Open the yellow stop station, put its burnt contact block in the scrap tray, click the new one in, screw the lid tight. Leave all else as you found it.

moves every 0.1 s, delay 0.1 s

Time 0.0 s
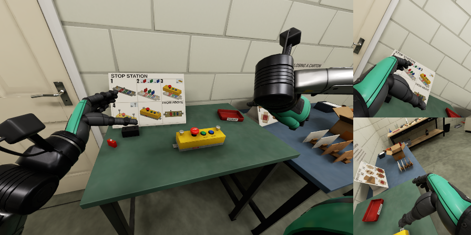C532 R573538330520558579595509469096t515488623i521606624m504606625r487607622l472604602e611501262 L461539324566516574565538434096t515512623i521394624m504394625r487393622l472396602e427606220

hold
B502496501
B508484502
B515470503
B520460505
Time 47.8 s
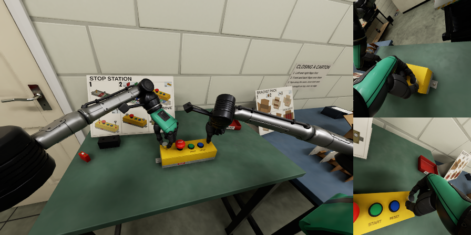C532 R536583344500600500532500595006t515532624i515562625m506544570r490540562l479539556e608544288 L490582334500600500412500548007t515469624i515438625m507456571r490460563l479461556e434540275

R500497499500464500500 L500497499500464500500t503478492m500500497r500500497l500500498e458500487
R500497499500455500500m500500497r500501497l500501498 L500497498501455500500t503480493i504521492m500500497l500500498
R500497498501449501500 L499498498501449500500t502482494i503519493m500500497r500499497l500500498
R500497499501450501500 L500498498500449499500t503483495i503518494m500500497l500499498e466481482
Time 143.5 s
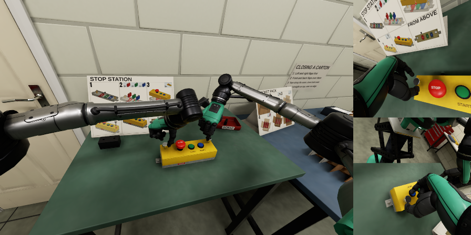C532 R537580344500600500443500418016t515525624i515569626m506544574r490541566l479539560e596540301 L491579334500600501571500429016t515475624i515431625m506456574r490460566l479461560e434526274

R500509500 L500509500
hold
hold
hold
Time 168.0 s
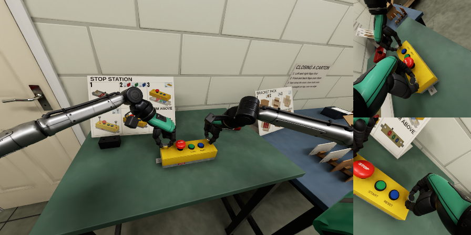C532 R537584344500600500479500598006t517532624i515563625m507544564r490541557l479541552e616538276 L491583334499600501400499497007t516468624i515438625m507456563r490458556l478459551e417542270

R501499501500541499500t500515495i503485495 L502499501499541500500t500485495i503514495r500499500e554485515
R501499501500517499500t501505499i501496499 L502498500500517501500t500496499i501504499m500501500l501500500
R501500500500491499500t501500500i500501500 L502498500500491501500t499501500i500499500m500501501r500501500l500501500
R501500500499468499500t501500500i499502500 L501499499500468501500t498501500i499498500r500501500
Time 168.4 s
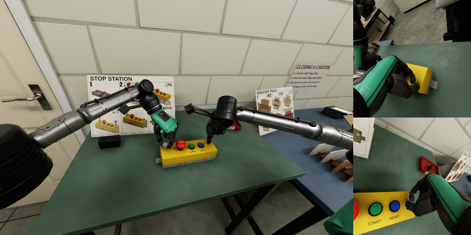C532 R537584344499600500532500595008t516530624i516562625m507545563r490541557l478541551e609540287 L491583334501600500413500549008t518469624i516438625m507455563r490457556l478458551e435539275

R501500500499452500500t500500499i500503500 L500500499500453501500t498500499i499497500e446498482
R501500500500447501500t499499499i500503500 L500500499500447500500t499501499i500497500
R501499500500447501500t499498499i500504500 L500499498500448499500t500502499i500497500e459481480
R500499500500451501500i499501500 L500500498500452499500e472469483
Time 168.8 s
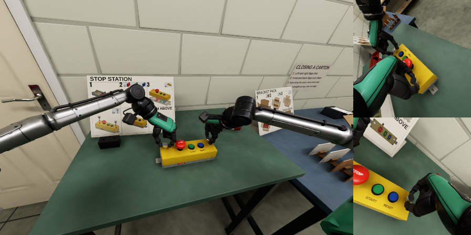C532 R537584344501600499473501596011t517529624i516565625m507545563r490541557l478541551e617537276 L491583334499600500400499491012t516472624i515435625m507456564r490458556l478459551e416538269

R500499501501455502500t499497500i499501500m500499504r500499502l500498502 L500500499500455500500
R500500501500457502500t499498501m500500506r500499506l501497503 L500501500500457500500t500501501i500499500m500501504r500501504l500500502
R500499500500457501500t499498501i500501501l500498505 L500500500500458500500m500500506l501501503e505463494
R500499500500457501500m499500504 L499500499500458500500t499501501i500499500m500501507r500499505l501502504e510475499
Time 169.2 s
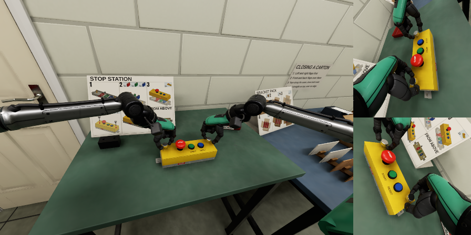C532 R537584344501600500419501558015t516526624i515567625m507544566r490540559l478540553e618537273 L491583334499600500429500430014t516474623i515433625m507456564r490459557l478459551e409524264

R500499500500454501500i500501500m499500503r500500502l500500503 L500500499500454500500m500500503r500500505l501501505e514494506
R499500500500449501500r500500502 L500501501500449500500t499501500m500500502
R499499501500446501500m500500502r500500502l501500502 L500499502500446501500m500500502r500502503l500500503e537490515
R499500501499446500500t499502500i500498500m500499504r500500503l500500503 L500500501500445502500t500498500m499500504r500501503l500500503
